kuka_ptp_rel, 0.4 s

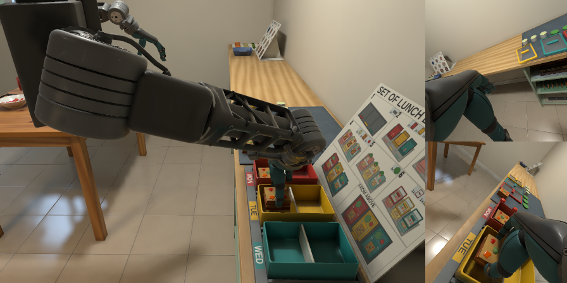R joints 53 104 -77 109 127 -48 -73, 370 -475 67, 0 -3 -100, 53 85 -3, 33, tips 15 13 124, 15 79 125, 6 44 66, -10 41 59. L joints 63 112 -55 141 82 -58 39, 380 382 237, 0 0 -100, -100 0 0, 96, tips 15 12 123, 21 -106 124, 4 -106 125, -13 -107 122. Torso joints 320. Base. Camera -38 -912 495, 43 78 -44, 87 -49 -3

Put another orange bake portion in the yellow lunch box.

R: PTP_REL {A1 -1.39, A2 -2.21, A3 -2.50, A4 -1.78, A5 0.45, A6 3.13, A7 -2.59}
R: GRIP(18.1)
